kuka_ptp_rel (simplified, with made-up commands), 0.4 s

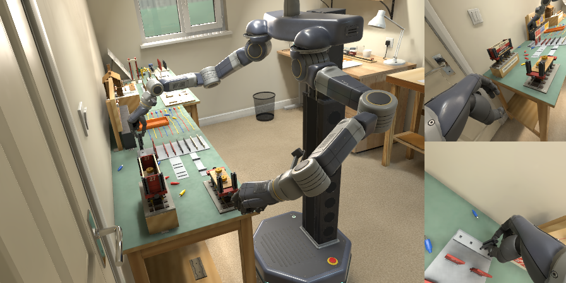R joints 41 63 -69 60 47 -57 16, 674 -298 115, 1 1 -100, 100 0 1, 3, tips 15 33 124, 16 59 125, 7 44 68, -10 40 60, -21 40 55. L joints 90 75 -96 61 137 -71 -70, 431 468 142, 5 -40 -92, -83 49 -25, 29, tips 16 -24 124, 23 -69 125, 6 -69 125, -10 -40 66, -22 -39 59. Torso joints 616. Base. Camera 692 1175 719, -22 -87 -43, -95 29 -11

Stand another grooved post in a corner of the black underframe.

R: PTP_REL {A1 0.14, A2 -0.76, A3 -3.27, A4 15.12, A5 -6.08, A6 -8.74, A7 14.21}
R: GRIP(0.0)
R: SET_thumb({thumb_x 0.9, thumb_y 0.4, thumb_z -0.3})
R: SET_middle({middle_x 0.1, middle_y 0.1, middle_z -2.9})
R: SET_ring({ring_x 0.0, ring_y 0.5, ring_z -1.3})
R: SET_little({little_x -0.5, little_y 0.9, little_z -2.3})
